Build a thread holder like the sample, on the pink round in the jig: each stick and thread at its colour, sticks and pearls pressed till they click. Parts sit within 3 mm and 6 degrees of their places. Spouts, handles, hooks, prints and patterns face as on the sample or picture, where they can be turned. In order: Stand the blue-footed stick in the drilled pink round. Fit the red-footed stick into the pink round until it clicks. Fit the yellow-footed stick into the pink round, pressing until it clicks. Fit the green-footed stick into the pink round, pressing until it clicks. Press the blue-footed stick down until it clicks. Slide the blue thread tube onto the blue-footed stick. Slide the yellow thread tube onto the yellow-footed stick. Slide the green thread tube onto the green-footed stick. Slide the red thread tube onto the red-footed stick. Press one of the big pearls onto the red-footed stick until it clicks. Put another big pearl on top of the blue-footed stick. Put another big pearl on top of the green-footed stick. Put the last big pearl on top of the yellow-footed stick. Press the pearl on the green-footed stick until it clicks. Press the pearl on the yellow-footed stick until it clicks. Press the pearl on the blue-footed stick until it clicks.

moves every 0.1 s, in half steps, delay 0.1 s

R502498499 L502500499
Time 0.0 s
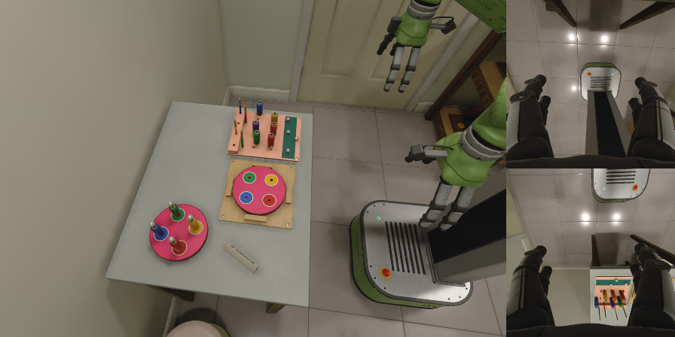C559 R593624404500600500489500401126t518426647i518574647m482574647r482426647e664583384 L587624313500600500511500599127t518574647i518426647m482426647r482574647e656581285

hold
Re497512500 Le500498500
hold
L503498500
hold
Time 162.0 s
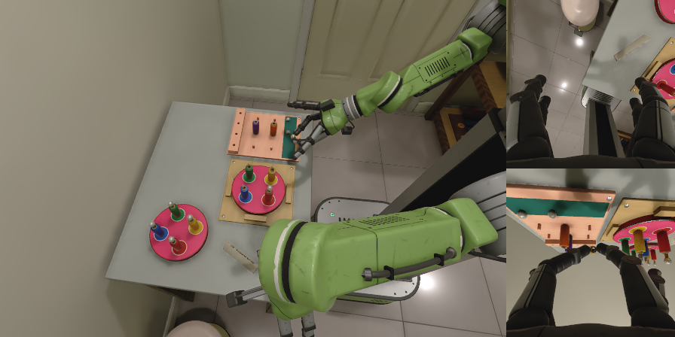C559 R528653371418557507492501400009t519492646i518516652m482596634r482411640e642596407 L513634266501600500473500596127t518574647i518426647m482426647r482574647e585588285

R503526500501534519500
R502524499504534519500i500498500
R503522498506532518500t500501499r500498499
R504522495504530517500t499501499
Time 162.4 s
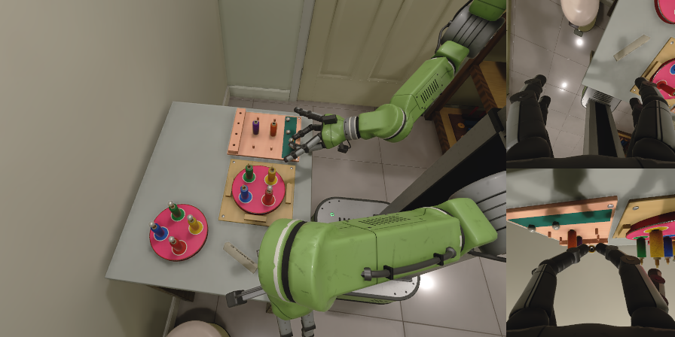C559 R528657372415547526471501404009t519490647i518516652m482596634r482414642e633601408 L513634266501600500473500596127t518574647i518426647m482426647r482574647e585588285

R504520495505530514500
R503518498505530514500t498501499i500498500
R503516498508530514500r500498499
R503512498509530513500t499501499r500498499
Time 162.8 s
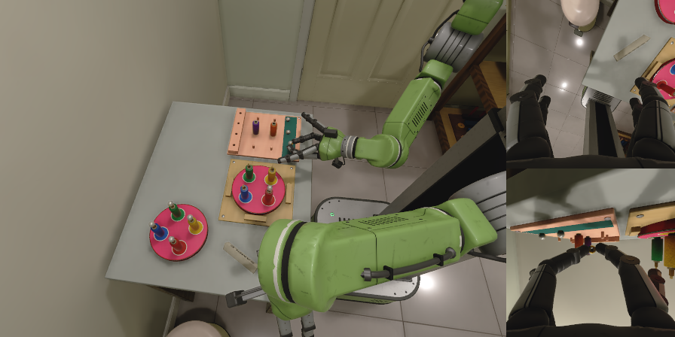C559 R529661371418536545451500413008t517491646i518515652m482596634r482412640e622607401 L513634266501600500473500596127t518574647i518426647m482426647r482574647e585588285

R502508496508528511500t501502499
R503506498507522510500t502503499i500498500r500498499
R502510499t503503498r500498498
R501514502
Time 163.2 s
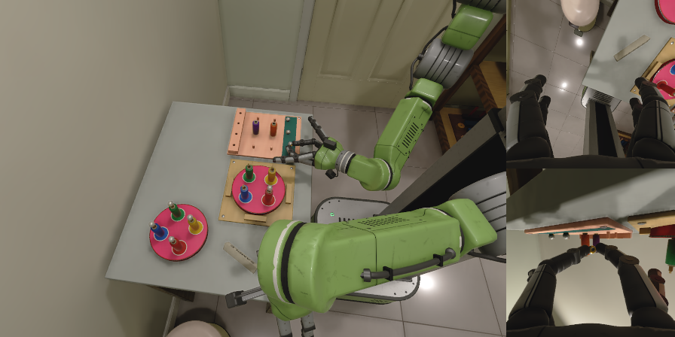C559 R529663371425526561437500422007t518492645i518516653m482596634r482410639e614610390 L512634266501600500473500596127t518574647i518426647m482426647r482574647e585588285

R502516503t502502499r500498498
R504514502t500501501r500498499
R502512499t498500502
R502510499
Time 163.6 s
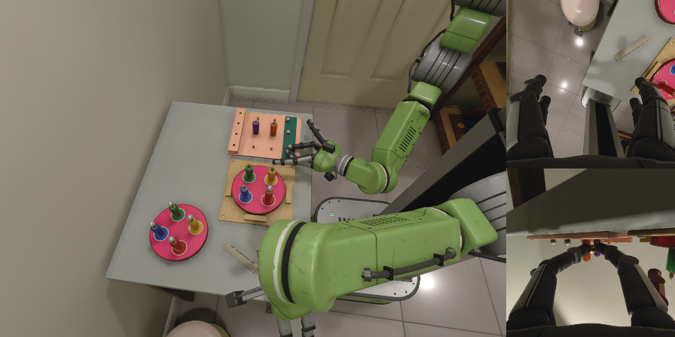C559 R529666371425526561437500423006t520493645i518516653m482596634r482412641e613610388 L513634266501600500473500596127t518574647i518426647m482426647r482574647e585588285

R501508502
R501506502
hold
R503500500t500498500r500498499
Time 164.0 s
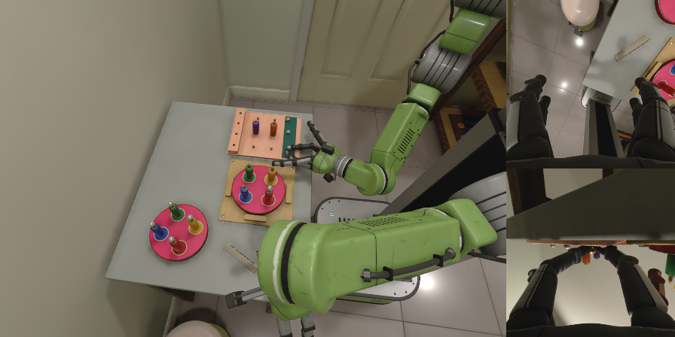C559 R529668371425526561437500423007t518492647i518515653m482596634r482410639e612611387 L513634266501600500473500596127t518574647i518426647m482426647r482574647e585588285

Rt500496500
Rt500496500
Rt500499499r500498498
Rt500501499
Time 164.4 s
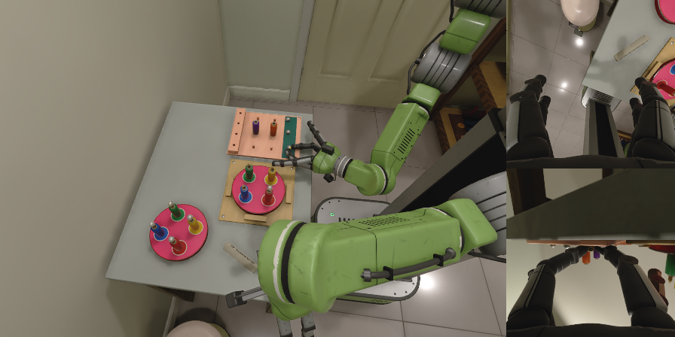C559 R529668371425526561437500423010t518488646i518515653m482596634r482410639e612611387 L513634266501600500473500596127t518574647i518426647m482426647r482574647e585588285

Rt500502500
Rt500502500r500498498
Rr500498498
Rr500498499
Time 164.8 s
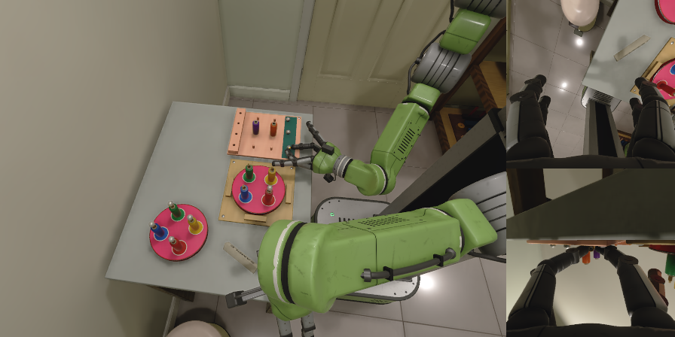C559 R529668371425526561437500423008t518491646i518515653m482596634r482414642e612611387 L513634266501600500473500596127t518574647i518426647m482426647r482574647e585588285

hold
Rr500498498
Rt500488501i500507494m500472513r500519506
R501500502m500467513r500525506
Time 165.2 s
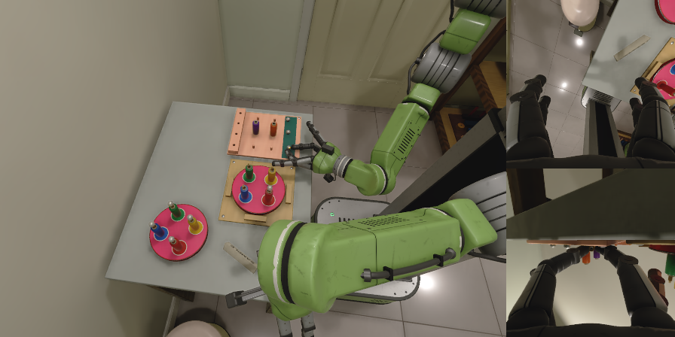C559 R529668371425526561437500423008t518491646i518515652m482595635r482413642e612611387 L513634266501600500473500596127t518574647i518426647m482426647r482574647e585588285

R501498502t500490500m500471509r500521503
Rm500483502r500510499
Rm500487500r500509499
Rm500488500r500511500
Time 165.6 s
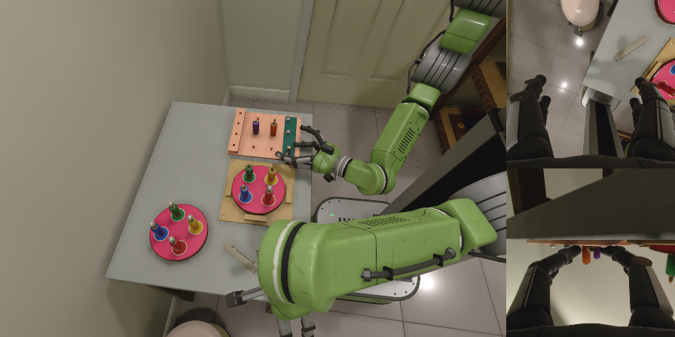C559 R529668371425526561437500423026t518479646i518521647m482561646r482439647e612611387 L513634266501600500473500596127t518574647i518426647m482426647r482574647e585588285

Rm500487500r500512500
Rm500487500r500512500
Rm500487500r500512500
Rm500488500r500512500
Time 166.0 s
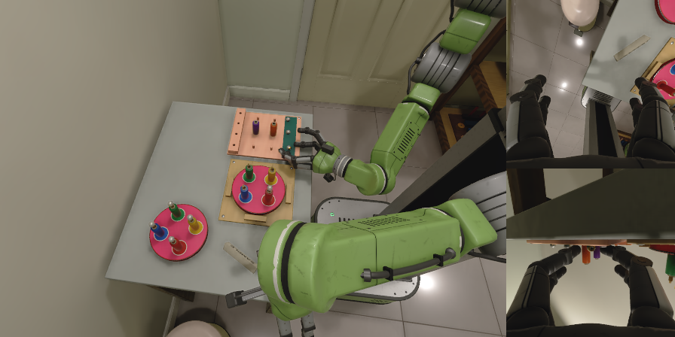C559 R529668371425526561437500423027t518478646i518522647m482543646r482455647e612611387 L513634266501600500473500596127t518574647i518426647m482426647r482574647e585588285

Rm500488500r500512500
Rm500488500r500512500
Rm500488500r500512500
Rm500489500r500512500
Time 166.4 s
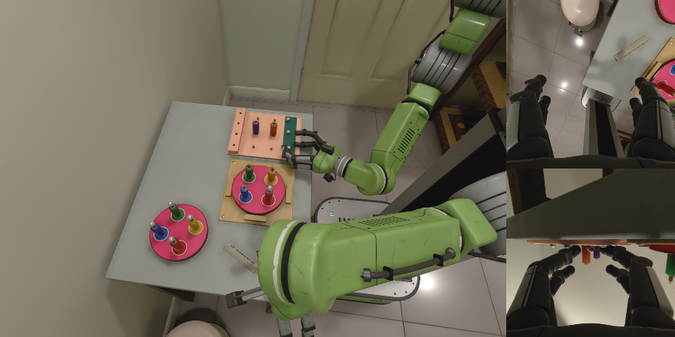C559 R529668371425526561437500423027t518478646i518522647m482529646r482469647e612611387 L513634266501600500473500596127t518574647i518426647m482426647r482574647e585588285

Rt500503499i500496499m500498499r500503499
Rt500507498i500490497m500494498r500506498
Rt500499500i500501500m500497500r500504500
Rt500501500i500498499m500495499r500505499
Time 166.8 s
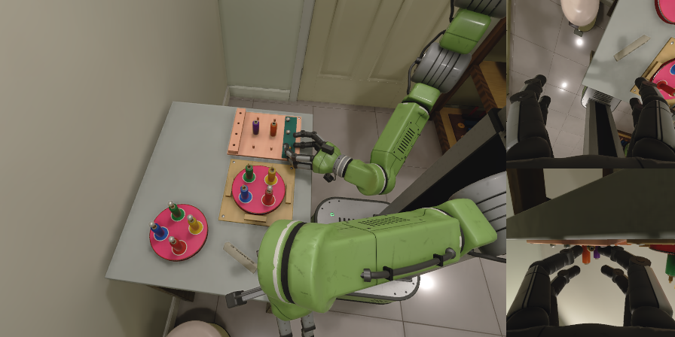C559 R529668371425526561437500423017t518483645i518516645m482523645r482476646e612611387 L513634266501600500473500596127t518574647i518426647m482426647r482574647e585588285

Rt500496501i500505501m500500501r500502501
Rt500498501i500503501
Rm500501501
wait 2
R501496502
R501494502
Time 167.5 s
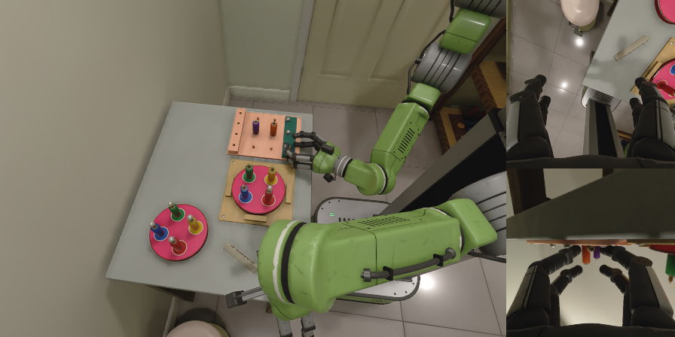C559 R529668371425526561437500423026t518479647i518521646m482522646r482479647e612611387 L513634266501600500473500596127t518574647i518426647m482426647r482574647e585588285

R503494500
R503494500498500497500
R501494502491498491500
R499494506488494486500
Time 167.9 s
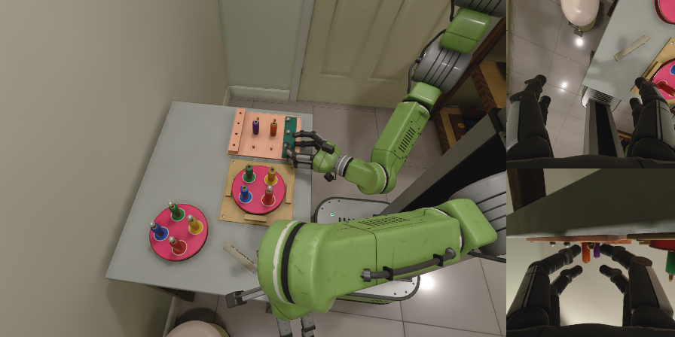C559 R529667371426529560437500422026t518479647i518521646m482522646r482479647e613610389 L513634266501600500473500596127t518574647i518426647m482426647r482574647e585588285

R499492506484492482500
R499492506484492477500
R496492505484490477500
R496492505483490476500
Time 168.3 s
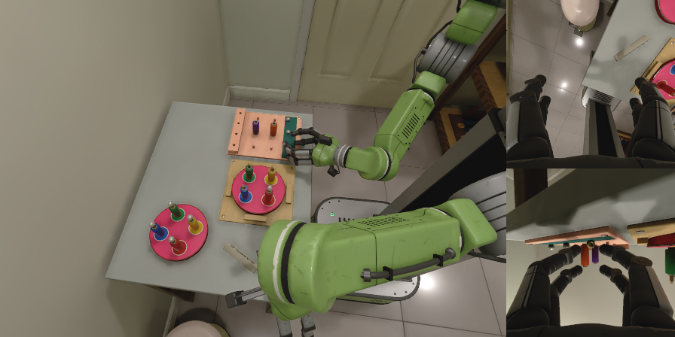C559 R528666372428546552441500419026t518479647i518521646m482522646r482479647e619608396 L513634266501600500473500596127t518574647i518426647m482426647r482574647e585588285

R498492504483490476500
R498492504483490473500
R496494505483490473500
R495494503483490473500
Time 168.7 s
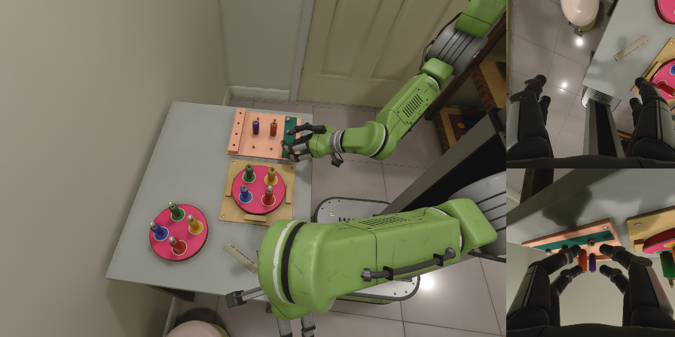C559 R527665372436565540448500415026t518479647i518521646m482522646r482479647e624605398 L513634266501600500473500596127t518574647i518426647m482426647r482574647e585588285

R495494503485490472500
R494492502484490470500
R495494503484490470500
R495494503485490472500
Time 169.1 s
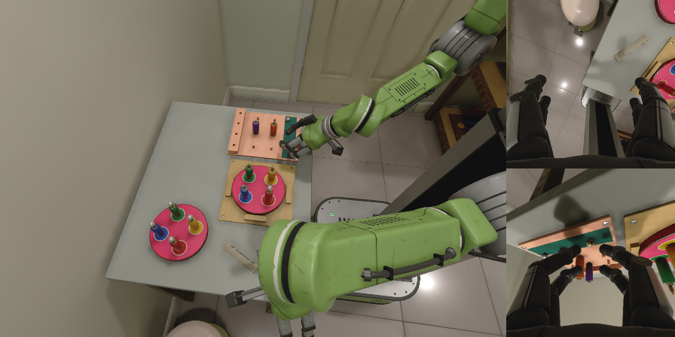C559 R527664373447580528453500412026t518479647i518521646m482522646r482479647e624603396 L513634266501600500473500596127t518574647i518426647m482426647r482574647e585588285

R495496503486490470500
R494496502488490469500
R493496500489490471500
R493496500489490474500
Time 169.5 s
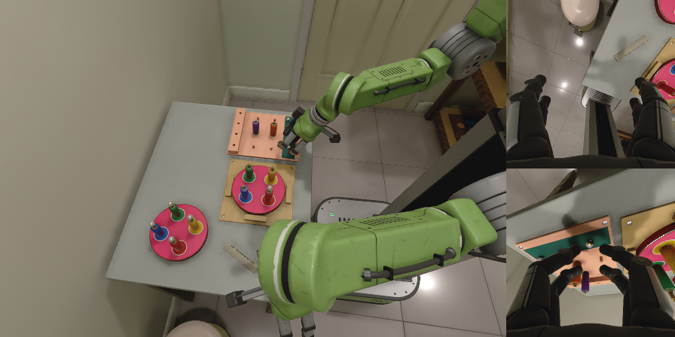C559 R525664373466593515461500408026t518479647i518521646m482522646r482479647e618602390 L513634266501600500473500596127t518574647i518426647m482426647r482574647e585588285

R494498502489492474500
R493498500491492474500
R494498499491492474500
R496498501493494480500
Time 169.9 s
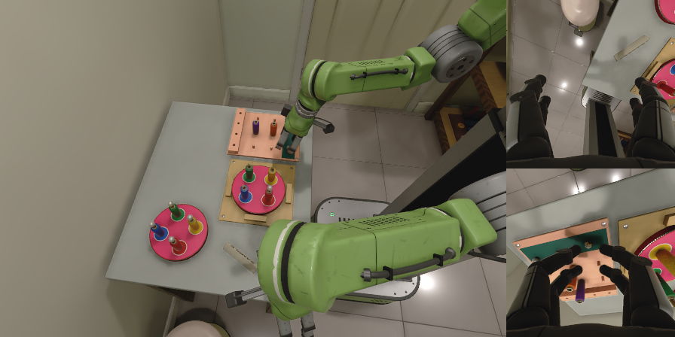C559 R524664372484599506467500405026t518479647i518521646m482522646r482479647e608601387 L513634266501600500473500596127t518574647i518426647m482426647r482574647e585588285

hold
hold
hold
hold
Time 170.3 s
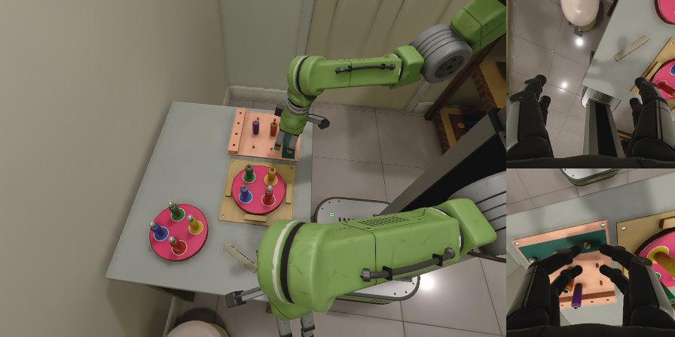C559 R524664372491600503469500405026t518479647i518521646m482522646r482479647e605600386 L512634266501600500473500596127t518574647i518426647m482426647r482574647e585588285

R501500504500512500500
R499502508499526498500
R498504511499532498500
R500504510499534498500
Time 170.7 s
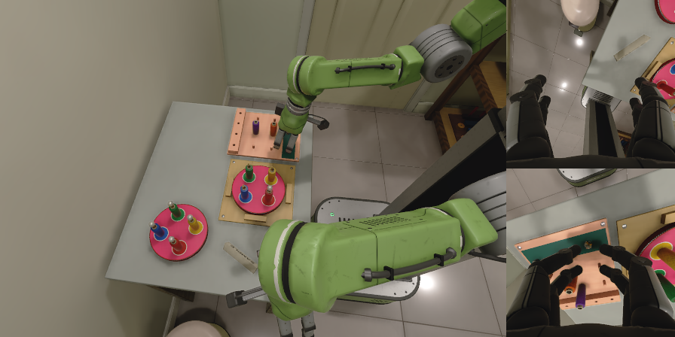C559 R524664373491600504461500408026t518479647i518521646m482522646r482479647e605600386 L513634266501600500473500596127t518574647i518426647m482426647r482574647e585588285

R503504510499536498500
R503504510499536498500
R501506509499534498500
R502508506499528498500
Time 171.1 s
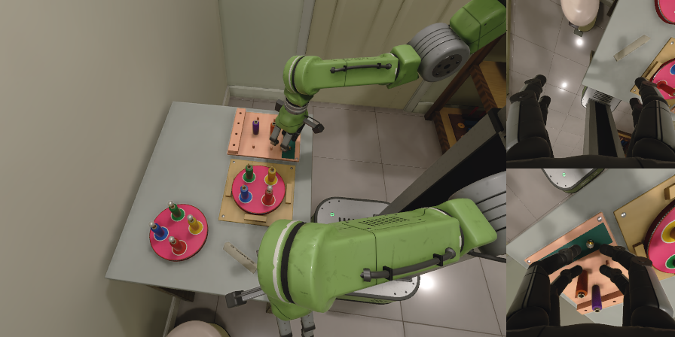C559 R524665375494600505438500421026t518479647i518521646m482522646r482479647e603599386 L513634266501600500473500596127t518574647i518426647m482426647r482574647e585588285

R502508503499518498500
R503508500
R503506500498502501500
R503506500
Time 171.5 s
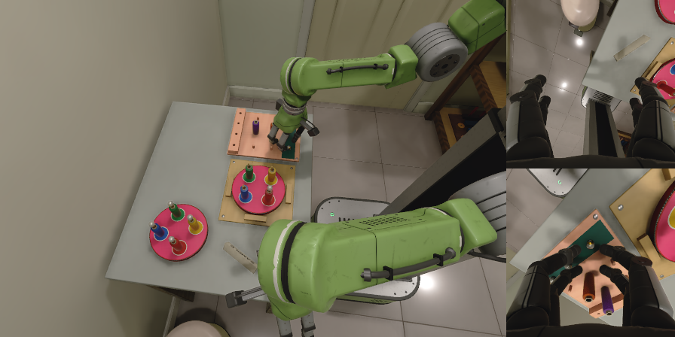C559 R524667376496600505428500431026t518479647i518521646m482522646r482479647e602599386 L513634266501600500473500596127t518574647i518426647m482426647r482574647e585588285

R503508500500500500500
R503508500
R501508502
R500508500
